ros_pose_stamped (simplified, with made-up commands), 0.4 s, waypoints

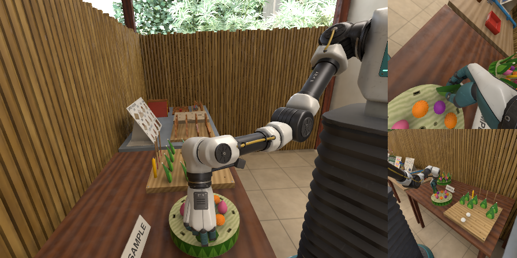R 572 -168 64, -15 -22 -96, 53 80 -26, 10, tips 15 32 124, 24 57 126, 7 58 125, -10 43 56, -22 42 51. Base. Camera 788 150 493, -48 -81 -33, -85 52 -4
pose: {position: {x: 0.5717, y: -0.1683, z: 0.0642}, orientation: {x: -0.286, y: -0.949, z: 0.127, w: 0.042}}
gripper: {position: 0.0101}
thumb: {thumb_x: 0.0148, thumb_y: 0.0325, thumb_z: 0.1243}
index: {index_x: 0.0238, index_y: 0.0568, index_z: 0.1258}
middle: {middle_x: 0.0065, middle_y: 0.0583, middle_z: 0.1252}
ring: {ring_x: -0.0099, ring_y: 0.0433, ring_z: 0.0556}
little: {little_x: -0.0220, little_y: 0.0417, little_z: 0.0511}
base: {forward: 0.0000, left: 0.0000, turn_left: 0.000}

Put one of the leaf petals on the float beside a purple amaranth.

gripper: {position: 0.0296}
thumb: {thumb_x: 0.0147, thumb_y: 0.0237, thumb_z: 0.1244}
index: {index_x: 0.0237, index_y: 0.0686, index_z: 0.1258}
middle: {middle_x: 0.0065, middle_y: 0.0681, middle_z: 0.1253}
ring: {ring_x: -0.0099, ring_y: 0.0413, ring_z: 0.0596}
little: {little_x: -0.0215, little_y: 0.0402, little_z: 0.0536}
base: {forward: -0.0002, left: -0.0002, turn_left: 0.001}
